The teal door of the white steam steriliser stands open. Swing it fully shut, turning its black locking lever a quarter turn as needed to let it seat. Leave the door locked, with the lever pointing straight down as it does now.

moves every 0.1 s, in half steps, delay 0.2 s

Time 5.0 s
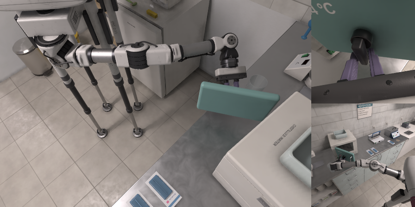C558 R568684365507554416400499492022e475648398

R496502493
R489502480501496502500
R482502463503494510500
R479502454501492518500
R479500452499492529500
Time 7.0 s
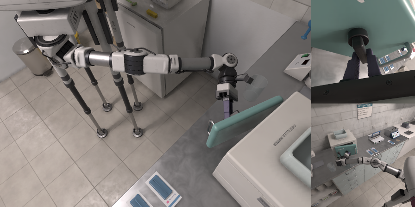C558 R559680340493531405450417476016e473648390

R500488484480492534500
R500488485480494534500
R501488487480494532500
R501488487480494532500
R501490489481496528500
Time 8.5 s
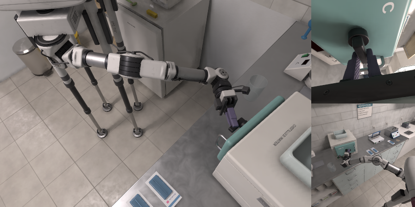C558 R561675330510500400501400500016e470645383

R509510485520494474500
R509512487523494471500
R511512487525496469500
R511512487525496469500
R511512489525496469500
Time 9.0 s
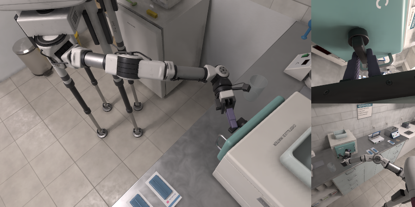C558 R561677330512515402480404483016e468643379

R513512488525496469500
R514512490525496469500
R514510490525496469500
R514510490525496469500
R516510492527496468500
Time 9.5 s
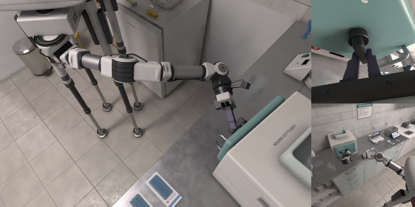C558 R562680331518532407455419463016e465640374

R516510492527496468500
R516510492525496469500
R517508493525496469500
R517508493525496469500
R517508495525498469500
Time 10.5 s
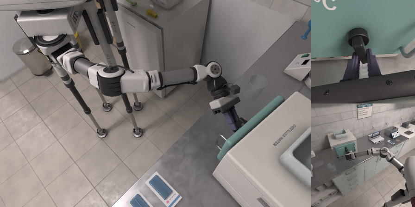C558 R566683334541552425425473440016e455639361

R514504498522500473500
R512504499516500481500
R509502496510500489500
hold
hold
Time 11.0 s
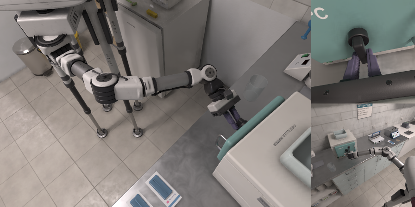C558 R568683336552554434422500438016e450641354

R507502494502500499521
hold
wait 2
R503504497
hold
R499498502502500499524
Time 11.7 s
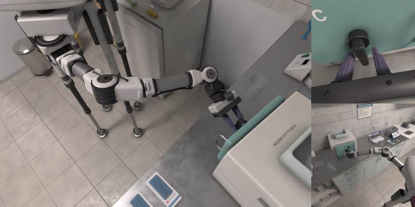C558 R569684335552554434422501438037e450641355

R492492510
R481482522500500500531
R467464540e479464491
R455452555500500500529e475452492
R449446565e471450493
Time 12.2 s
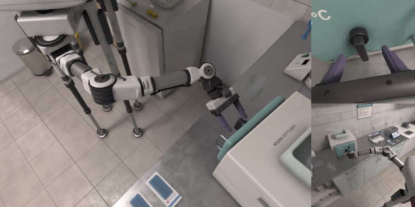C558 R565680340553554435422501438082e448637353

R449448565500500500514e474454496
R457456555e481464499
R467468540e489486497
R483484521e495498497
Re499502498
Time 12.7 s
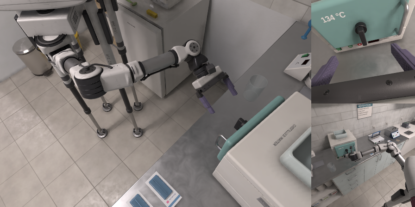C558 R553667355553554435422501438110e442628352

R500498500
hold
hold
hold
hold
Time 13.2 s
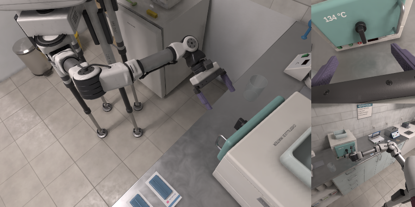C558 R552667355553554435422501438110e442628352

hold
hold
hold
hold
hold
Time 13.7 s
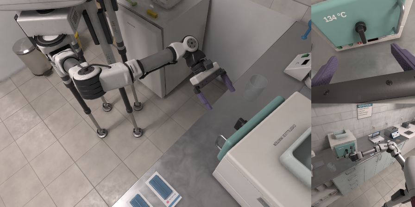C558 R552667355553554435422501438110e442628352

done
